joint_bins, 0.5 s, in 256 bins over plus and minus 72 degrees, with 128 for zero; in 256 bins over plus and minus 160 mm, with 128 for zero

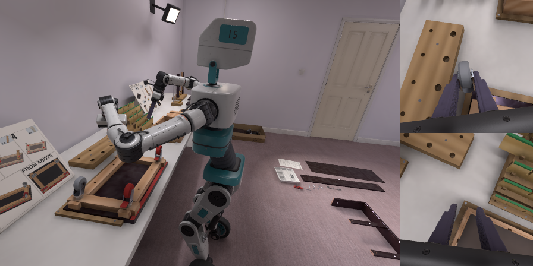R joints 94 30 -78 107 -99 89 51, 485 -56 169, 31 15 -94, 43 -90 0, 40. L joints 65 57 -54 103 -90 78 -20, 516 210 115, 25 -44 -86, -87 -49 0, 28. Torso joints 350. Base. Camera -173 984 569, 26 -88 -39, -95 -31 6

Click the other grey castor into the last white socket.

128 128 128 128 128 128 128 79 122 142 134 130 150 138 88 0 128 128 128 128
